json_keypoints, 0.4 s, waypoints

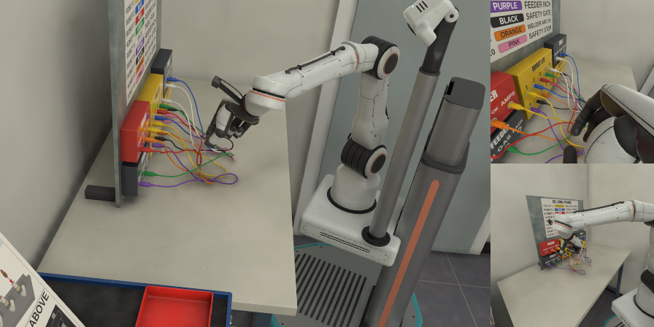R 438 383 190, 43 22 -88, 38 -92 -4, 8, tips 24 46 154, 25 88 157, 9 61 104, -14 57 93, -30 56 84. Base. Camera -102 1474 918, 30 -78 -55, -90 -42 11
{"arm": {"points": [386.1, 356.8, 294.9, 432.3, 395.6, 190.3, 442.8, 370.2, 189.1], "thumb": [24.5, 45.7, 154.4], "index": [24.9, 87.7, 156.7], "middle": [8.8, 61.4, 103.9], "ring": [-13.8, 57.3, 93.3], "little": [-30.4, 55.7, 84.1]}, "base": [0.0, 0.0, 0.000]}

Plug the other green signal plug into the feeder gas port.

{"arm": {"points": [377.2, 356.0, 314.6, 425.4, 392.0, 209.8, 436.5, 366.0, 209.8], "thumb": [24.0, 45.3, 154.7], "index": [24.6, 87.8, 156.7], "middle": [8.8, 62.3, 105.2], "ring": [-13.8, 57.3, 94.3], "little": [-30.0, 56.3, 84.1]}, "base": [0.2, 0.2, 0.000]}
